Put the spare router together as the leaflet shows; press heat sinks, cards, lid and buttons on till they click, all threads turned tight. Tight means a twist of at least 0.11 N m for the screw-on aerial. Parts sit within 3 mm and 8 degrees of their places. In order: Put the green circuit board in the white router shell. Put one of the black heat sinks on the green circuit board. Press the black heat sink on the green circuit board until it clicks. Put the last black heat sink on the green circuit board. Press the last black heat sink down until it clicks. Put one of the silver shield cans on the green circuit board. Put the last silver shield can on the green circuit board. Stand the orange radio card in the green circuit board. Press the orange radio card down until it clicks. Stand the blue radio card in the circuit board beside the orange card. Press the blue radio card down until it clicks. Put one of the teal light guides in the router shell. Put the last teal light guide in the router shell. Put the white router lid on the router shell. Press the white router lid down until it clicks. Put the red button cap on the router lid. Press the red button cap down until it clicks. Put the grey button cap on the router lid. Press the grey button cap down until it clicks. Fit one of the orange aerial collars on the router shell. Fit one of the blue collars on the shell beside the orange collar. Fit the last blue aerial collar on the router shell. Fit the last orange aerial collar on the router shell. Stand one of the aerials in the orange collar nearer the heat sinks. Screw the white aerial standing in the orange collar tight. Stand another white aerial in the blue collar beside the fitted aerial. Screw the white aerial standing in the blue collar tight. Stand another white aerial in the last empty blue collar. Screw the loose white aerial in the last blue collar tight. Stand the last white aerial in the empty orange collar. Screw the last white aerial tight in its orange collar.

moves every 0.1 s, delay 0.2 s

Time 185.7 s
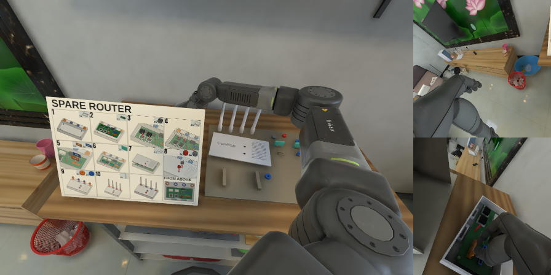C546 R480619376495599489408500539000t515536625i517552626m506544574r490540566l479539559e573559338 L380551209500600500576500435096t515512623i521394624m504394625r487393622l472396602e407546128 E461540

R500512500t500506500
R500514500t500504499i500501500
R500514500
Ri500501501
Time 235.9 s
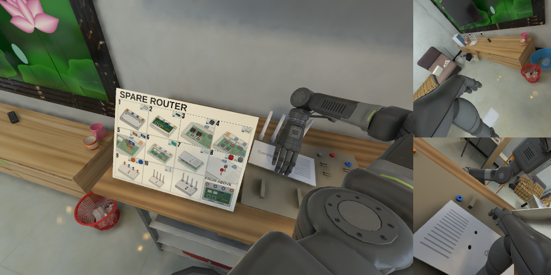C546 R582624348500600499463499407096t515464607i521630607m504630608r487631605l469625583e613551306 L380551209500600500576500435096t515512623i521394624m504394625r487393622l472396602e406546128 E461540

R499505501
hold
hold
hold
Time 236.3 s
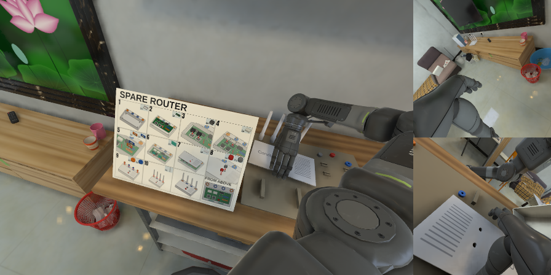C546 R582627348500600499463499407096t515464607i521630607m504630608r487631605l469625583e612551307 L380551209500600500576500435096t515512623i521394624m504394625r487393622l472396602e406546128 E461540

Rt500505505i500495505m500495505r500494505l502496505
hold
Ri500495505m500495505r500494505l501496505
Rt500503502i500494504m500494504r500494504l501495505
Rt500503502i500493505m500494504r500494504l501495505
Rt500503502i500494504m500494504r500495504l501496504
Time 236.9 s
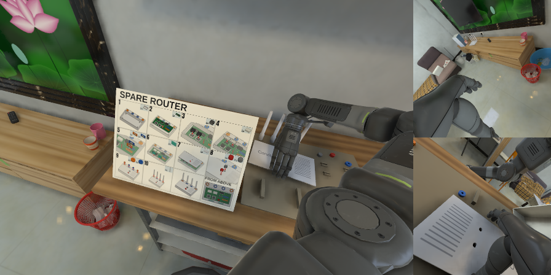C546 R582627348500600499463499407096t515468611i521625612m504625613r487625610l471621589e612551307 L380551209500600500576500435096t515512623i521394624m504394625r487393622l472396602e406546128 E461540

Rt500503502i500495504m500495504r500496503l501497503
Rt500503502i500495504m500495504r500495503l500496504
Rt500501501i500499500m500495503r500495503l500495504
Rt500498498i500500499m500494503r500495503l500495504
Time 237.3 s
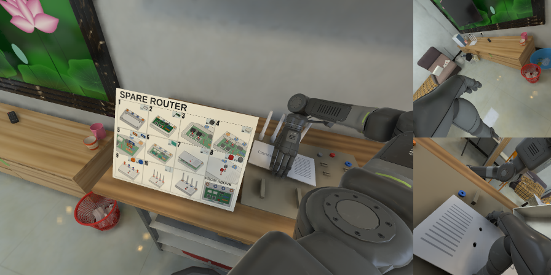C546 R582627348500600499463499407096t515472614i521618617m504618619r487618615l472615594e612551307 L380551209500600500576500435096t515512623i521394624m504394625r487393622l472396602e406546128 E461540

Rt500503501i500495502m500499500r500501500l500494504
Rt499510505i500492504m500499500r500499500
Rt500517508i500490505m500499500r500499500
Rt499516507i500489505m500495501r500497501
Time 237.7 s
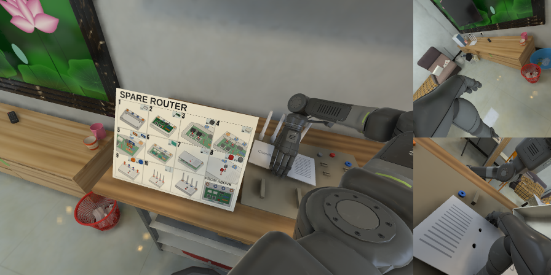C546 R582627348500600499463499407096t516473615i521616618m504615620r487616616l472607600e612551307 L380551209500600500576500435096t515512623i521394624m504394625r487393622l472396602e406546128 E461540

Rt499513504i499487505
Rm500493501r500496502
Rt498511503
Rt496509503i500486506r501494502
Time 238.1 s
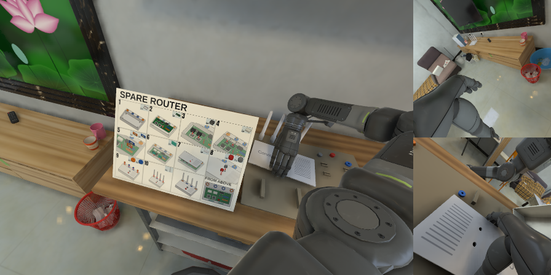C546 R582627348500600500463500407096t517477617i521618617m504616620r487617616l472607600e612551307 L380551209500600500576500435096t515512623i521394624m504394625r487393622l472396602e406546128 E461540

hold
Ri500485506m501492502l498501500
Rt498506502i500492504m501494502l495505497
Rl496504497
hold
Ri500491504m500494501l499502498
Rt498506502l499502498
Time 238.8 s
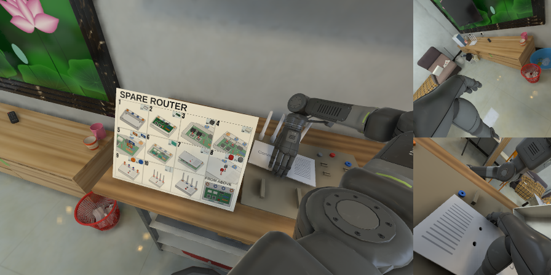C546 R582627348500600500463500407096t517476617i521619617m504617620r487617616l468608600e612551307 L380551209500600500576500435096t515512623i521394624m504394625r487393622l472396602e406546128 E461540

Rt498505502i500493503
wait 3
R500496500
R498489501
R492476503500501500500
R482468506
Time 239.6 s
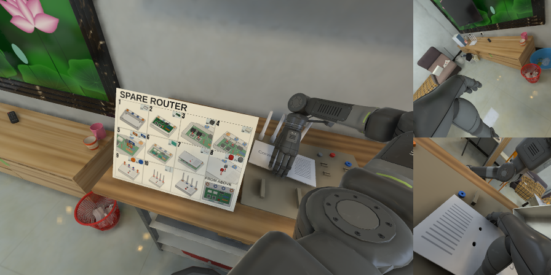C546 R582626348500600500463500407096t517476617i521618617m504616620r488616616l468608600e613551307 L380551209500600500576500435096t515512623i521394624m504394625r487393622l472396602e406546128 E461540

R466474511500503500500
R451486517500504500500
R443496523499505500500
R443499526500506500500
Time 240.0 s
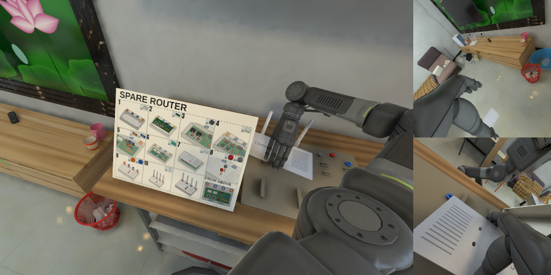C546 R571617352500600500460500409096t517476617i521618617m504616620r488616616l468608600e610552311 L380551209500600500576500435096t515512623i521394624m504394625r487393622l472396602e406546128 E461540

R445500528500506500500
R446499529500505500500
R446499530500505500500e462509532
R446499531501505500500e458506532
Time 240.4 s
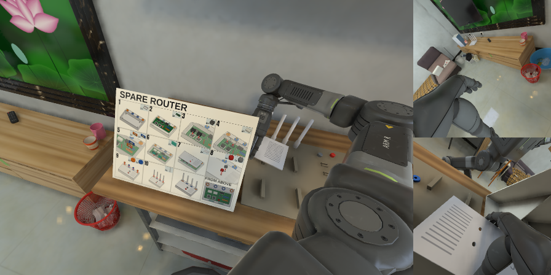C546 R550617362500600499453499412096t517476617i521618617m504616620r488616616l468608600e598557324 L380551209500600500576500435096t515512623i521394624m504394625r487393622l472396602e406546128 E461540

R446498531501505500500
R447499531501505501500
R449499534500505501500
R453499536500505500500
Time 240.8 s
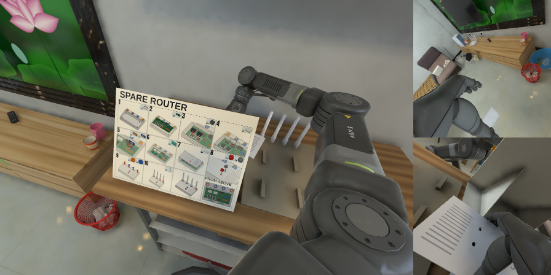C546 R529616373500600499447499415096t517476617i521618617m504616620r488616616l468608600e581559335 L380551209500600500576500435096t515512623i521394624m504394625r487393622l472396602e406546128 E461540

R463499530501504500500
R474499522
R487499512501501500500
R496499505
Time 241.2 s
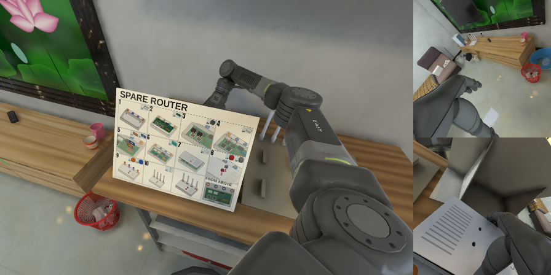C546 R513616385500600499442499418096t517476617i521618617m504616620r488616616l468608600e561562342 L381551209500600500576500435096t515512623i521394624m504394625r487393622l472396602e407546127 E461540

hold
hold
hold
hold
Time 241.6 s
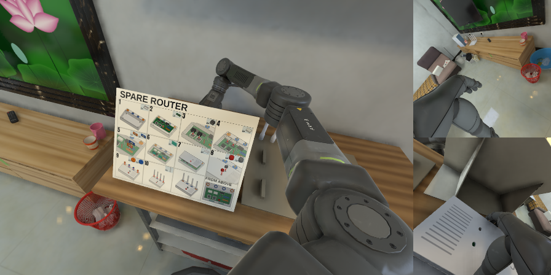C546 R512617387500600500442500418096t517476617i521618617m504616620r488616616l468608600e558562342 L380551209500600500576500435096t515512623i521394624m504394625r487393622l472396602e407546128 E461540

hold
R501499499
hold
hold
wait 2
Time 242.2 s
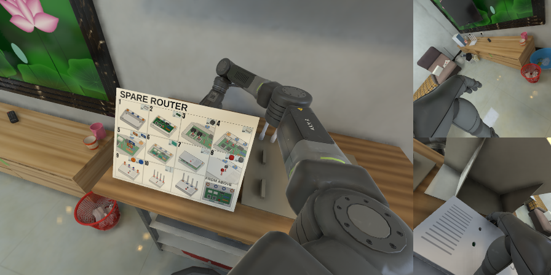C546 R512617386500600500442500418096t517476617i521618617m504616620r488616616l468608600e558562342 L380551209500600500576500435096t515512623i521394624m504394625r487393622l472396602e407546128 E461540

R501501500499500498500
R501503500499500496500
R501504500499500496500
R501504500
R501505500
R500505499
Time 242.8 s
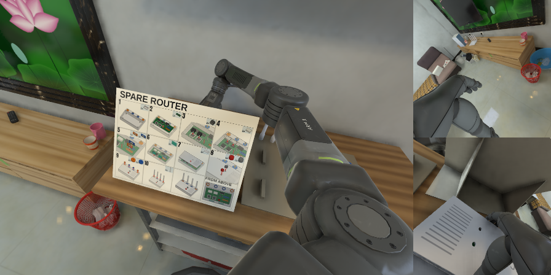C546 R513618387504600498442501419096t517476617i521618617m504616620r488616616l468608600e556562343 L380551209500600500576500435096t515512623i521394624m504394625r487393622l472396602e407546128 E461540

R500505499
R500505499
R500505500
R500504500
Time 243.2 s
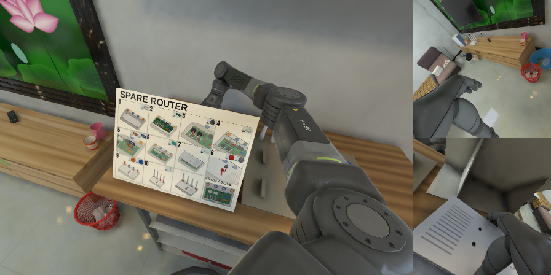C546 R513621386504600498442501419096t517476617i521618617m504616620r488616616l468608600e555563342 L380551209500600500576500435096t515512623i521394624m504394625r487393622l472396602e407546128 E461540

R500502500
hold
hold
R500500500t499503501i500497502m500497501r500497501l500501499
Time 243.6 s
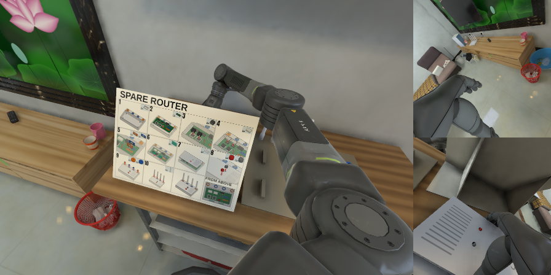C546 R513622386504600498442501418096t517476617i521618618m504616620r488616616l468608600e555564342 L380551209500600500576500435096t515512623i521394624m504394625r487393622l472396602e407546128 E461540

Rt501500500i500500501m500500501r500500501l500501500
Rt499499499i500501499m500501499r500501499
Rt500498499i500501499m500501499r500501499l500503498
Rt500497498i500501498m500502498r500502498l500503498
Rt496497498i500503497m500503497r500503498l500503497
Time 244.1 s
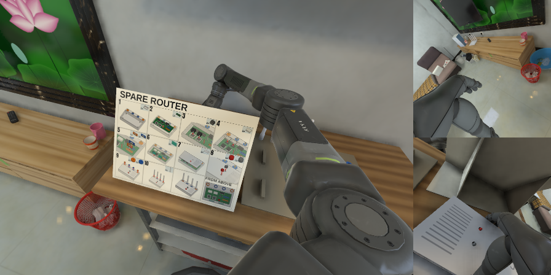C546 R513622386504600498442501418096t518475616i521620617m504618619r487618615l468609599e554564342 L380551209500600500576500435096t515512623i521394624m504394625r487393622l472396602e407546127 E461540

Rt497494495i500506495m500506495r500506495l502507494
Rt499496497i500504496l502509492
Rt500498498i500501498r500504497l502507493
Rl501505495
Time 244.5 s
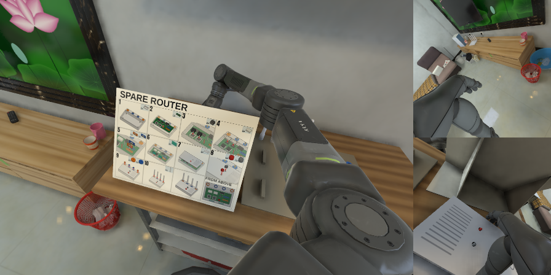C546 R513622387504600498442501418096t515469612i521625612m504624614r487623611l470616594e555564343 L380551209500600500576500435096t515512623i521394624m504394625r487393622l472396602e407546128 E461540

R501497500
R501493500t500501500e502494500
R500489499e503492500
R500486499
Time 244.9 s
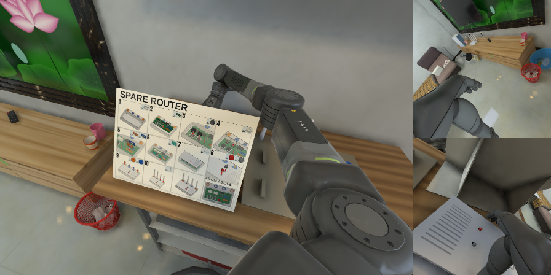C546 R513622387504600498442501419096t515469612i521624612m504625614r487625610l471621589e555563343 L380551209500600500576500435096t515512623i521394624m504394625r487393622l472396602e407546128 E461540

R500485499
R500486500
R500490500
hold
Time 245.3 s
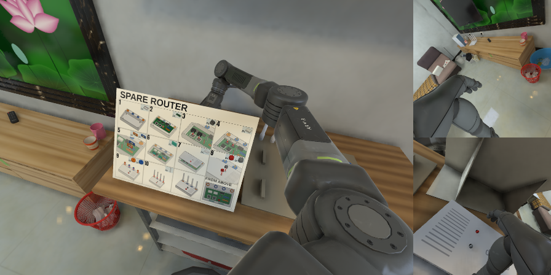C546 R513617387504600498442501418096t515469612i521624612m504625614r487625610l471621589e556561343 L380551209500600500576500435096t515512623i521394624m504394625r487393622l472396602e407546128 E461540

hold
hold
R500499500t500500501i500499501m500499500
Rt500504504i498495505m500485503r500491504l500498502
Rt502509507i496489509m500444496r500459506l501481513
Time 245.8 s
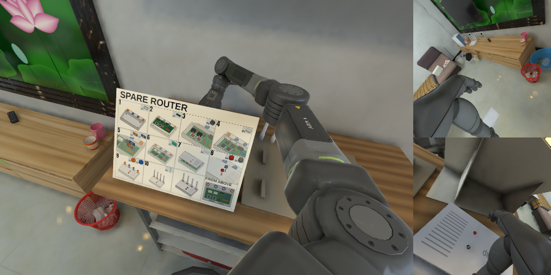C546 R513615387504600498442501419096t515470612i521624612m504624614r487625610l471621589e556560343 L380551209500600500576500435096t515512623i521394624m504394625r487393622l472396602e407546128 E461540

Rt502514509i495484510m501429476r501424482l505441513
Rt501514507i496486507m503443462r502430459l508424485
Rr498461456l506443458
Rt498505502m501493486r500490475l503478460
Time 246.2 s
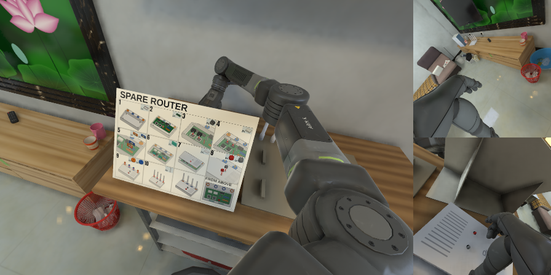C546 R513615387504600498442501419078t517485622i516607623m505548586r488544585l477548591e556560343 L380551209500600500576500435096t515512623i521394624m504394625r487393622l472396602e407546128 E461540

Rm500498493l500497480
Rm500498495r501500498l501500495
R501501499t500505501i500495501r501500496l501500498
R501506499499500500500t500507502i500495502m500499498r501500496l501501498
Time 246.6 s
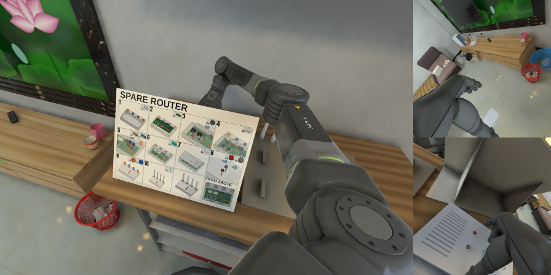C546 R513615387504600498442501419072t515488623i515606624m506544576r489540570l478539561e556560343 L380551209500600500576500435096t515512623i521394624m504394625r487393622l472396602e407546128 E461540

R501510499t500501500i500499500l500500499
R500511500t500501500i500499500
R500511500500500501500
R500511500
